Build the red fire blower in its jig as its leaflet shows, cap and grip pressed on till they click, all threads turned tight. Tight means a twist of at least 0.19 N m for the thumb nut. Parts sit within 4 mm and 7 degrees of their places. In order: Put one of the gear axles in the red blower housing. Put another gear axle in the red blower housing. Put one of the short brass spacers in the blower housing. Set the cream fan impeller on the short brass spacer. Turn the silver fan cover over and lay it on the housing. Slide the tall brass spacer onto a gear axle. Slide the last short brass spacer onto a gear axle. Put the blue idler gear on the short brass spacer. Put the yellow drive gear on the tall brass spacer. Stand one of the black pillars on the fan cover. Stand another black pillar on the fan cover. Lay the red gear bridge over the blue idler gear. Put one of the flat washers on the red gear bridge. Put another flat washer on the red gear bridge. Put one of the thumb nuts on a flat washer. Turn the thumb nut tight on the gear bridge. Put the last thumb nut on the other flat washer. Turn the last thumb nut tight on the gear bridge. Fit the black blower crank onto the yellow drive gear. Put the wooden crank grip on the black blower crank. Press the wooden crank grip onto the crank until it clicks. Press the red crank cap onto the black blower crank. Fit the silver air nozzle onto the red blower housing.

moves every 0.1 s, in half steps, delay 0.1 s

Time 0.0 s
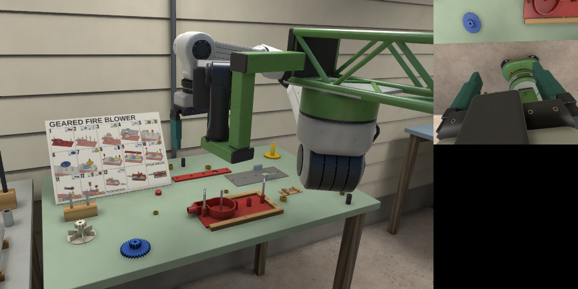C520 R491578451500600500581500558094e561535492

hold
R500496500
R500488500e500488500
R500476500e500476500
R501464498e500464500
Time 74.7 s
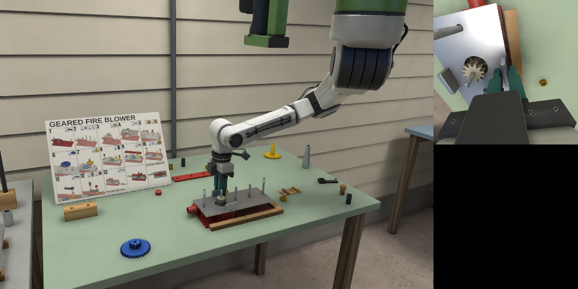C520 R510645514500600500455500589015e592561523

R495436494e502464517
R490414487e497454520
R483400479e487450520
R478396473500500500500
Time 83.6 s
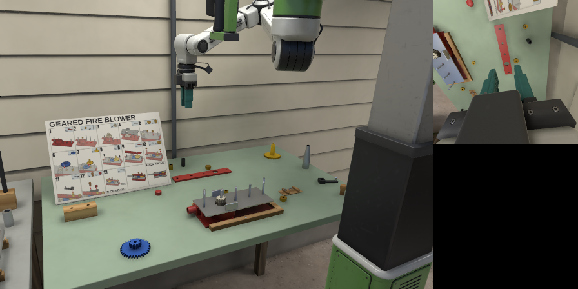C520 R475582574500600500456500590031e549490603

R481524535e503556520
R472542554
R466556562
R465570559
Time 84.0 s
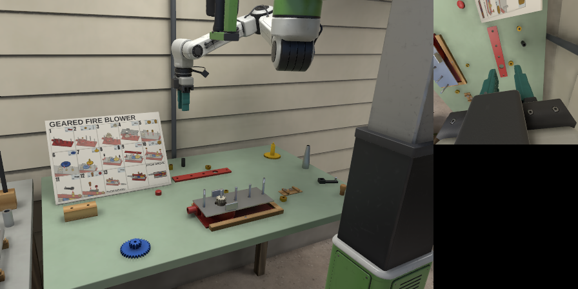C520 R468592586501600500456501590031e547502606

R468580551e472558507
R474586538e472560504
R478592526e473564502
R483596512e473566499
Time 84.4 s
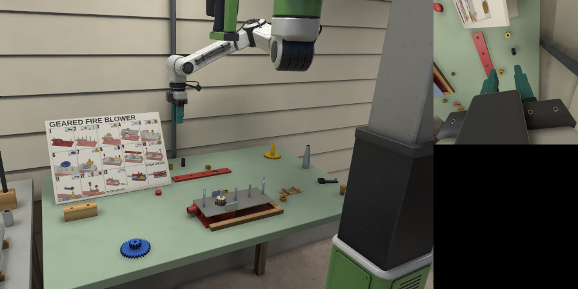C520 R464608593501600500456501590031e541515607

R488598503e476564499
R490600497500498503500e479570494
R489598494e479570491
R489600494e477570487
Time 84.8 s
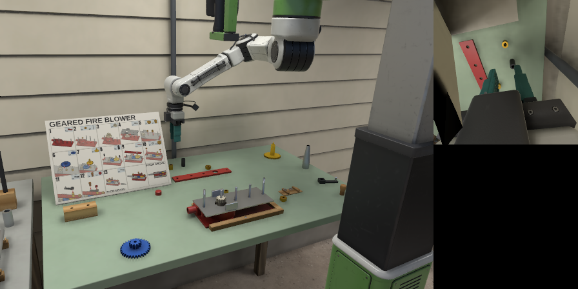C520 R461629593500600500455501589031e536530606

R492598494e474566485
R492578497
R495554496
R498528499
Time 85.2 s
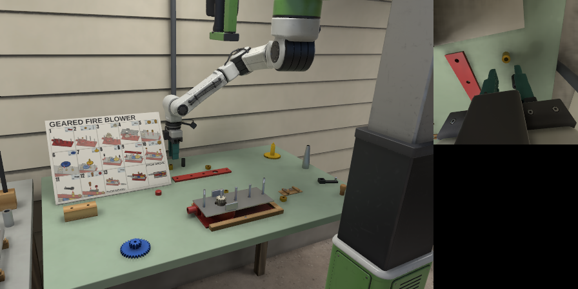C520 R459646592500600500455500589031e531541603

R500510500
hold
hold
R496512499
R493526500
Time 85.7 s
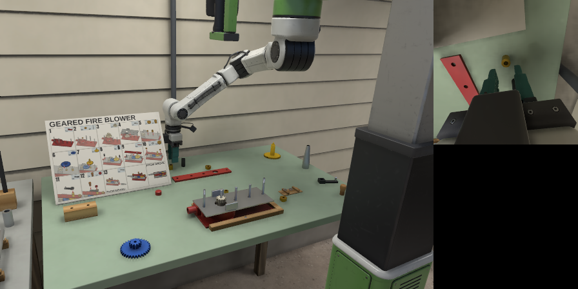C520 R459648592500600500455500589031e531543603

R494534501
R499532502
R500524500
R498514499
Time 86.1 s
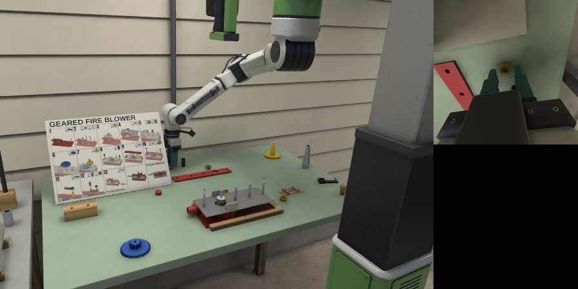C520 R459655592500600500455500589031e529548601

R500506500
hold
hold
hold
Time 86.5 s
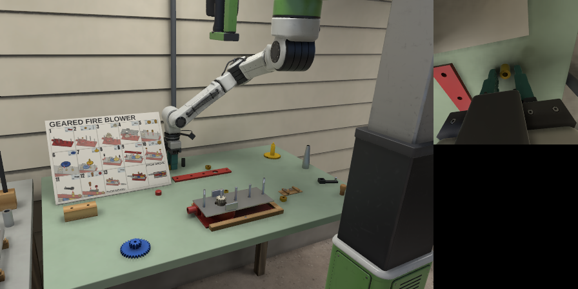C520 R458656592500600500455500589031e529549600

R500498500500500500476
hold
hold
hold
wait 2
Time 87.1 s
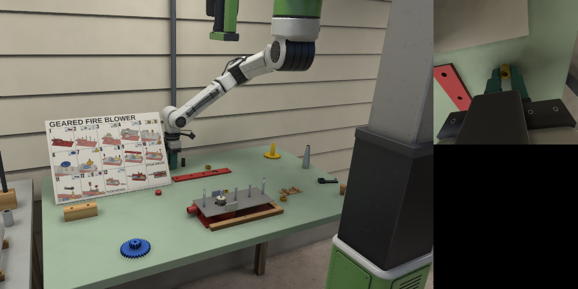C520 R458656592500600500455500589016e529549600

hold
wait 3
R500482500e499484504
R504464501e507468510
R527440508e530450523
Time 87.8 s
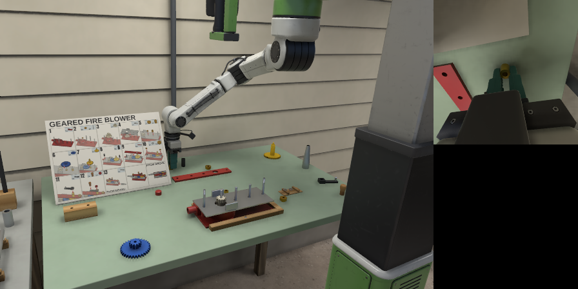C520 R458654592500600500455500589016e530546601

R552428514
R576434523
R592452525
R599466528e593456520
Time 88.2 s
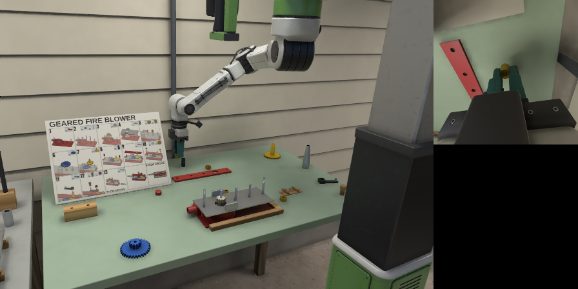C520 R473640596500600500455500589016e545535608

R601472529e590458513
R601476529e592460507
R601478529e594464501
R604478529e594460496
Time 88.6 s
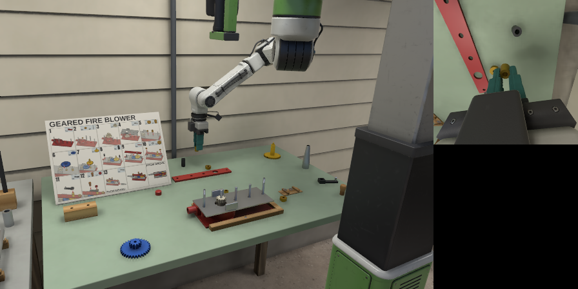C520 R491635602499600500455500589016e565527610

R604476529
R602476528
R601476529e604482476
R601476529e603484470
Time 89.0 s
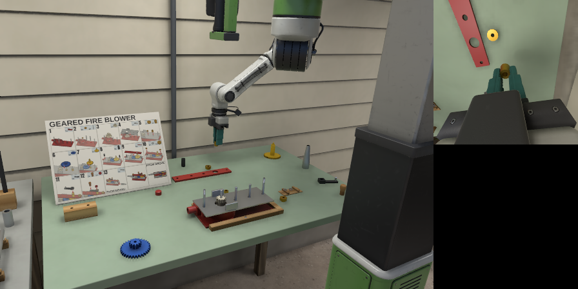C520 R513630608500600500455500589016e585520607

R598478527
R580482523
R559488518
R531492509
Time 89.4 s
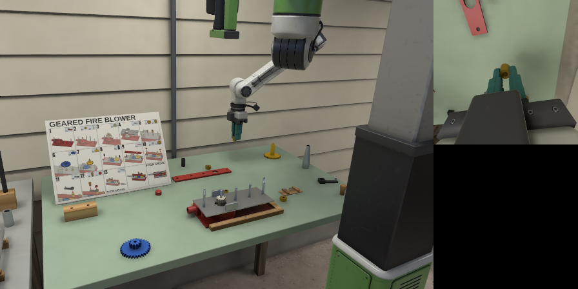C520 R532626614500600500455500589016e600515601

hold
hold
hold
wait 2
B498502500
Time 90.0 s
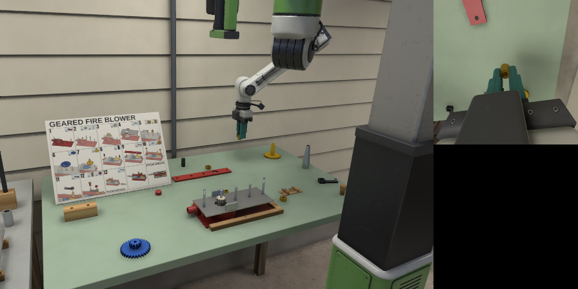C520 R534625614500600500455500589016e601514600

B493506500
B488511501
B483515501
B479518501
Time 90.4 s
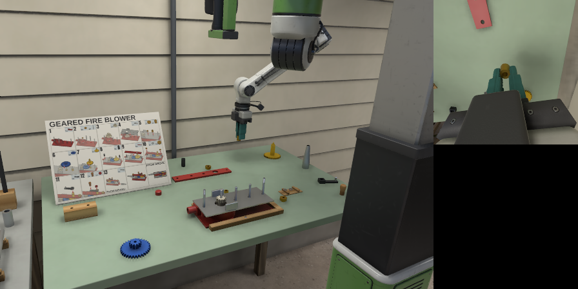C520 R532625608500600500455500589016e599514594

B475522501
B471526501
B467529501
B463531502
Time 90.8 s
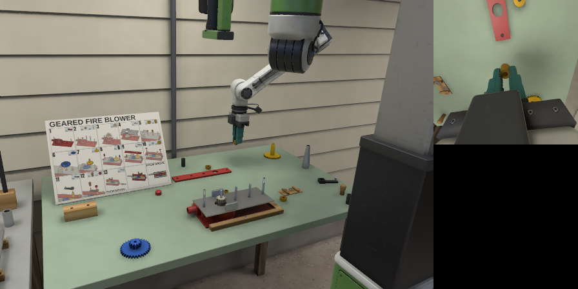C520 R527625589500600500455500589016e595514578

B461534502
B459536501
B457537501
B456538502
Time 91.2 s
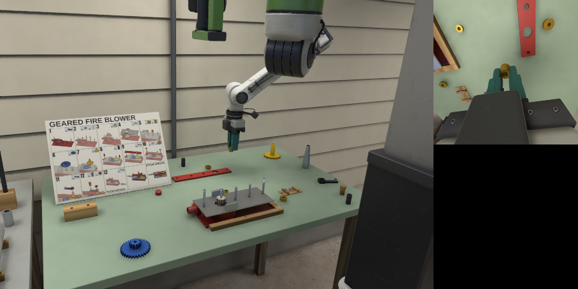C520 R520625565500600500454500589016e588514555

B456539502
B456539502
B456538502
B457537502
